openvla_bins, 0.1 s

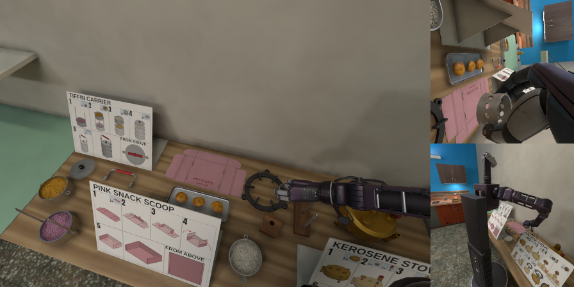R 226 153 649, -24 3 97, -97 5 -24, 37, tips 13 16 104, 20 65 105, 5 65 105, -9 35 47, -18 35 43. Base. Camera 817, 0 -62 -78

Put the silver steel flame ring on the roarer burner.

128 128 128 128 128 128 69 128 128 128 128 128 128 128 128 128 128 128 128 128 128 128 122 110 128
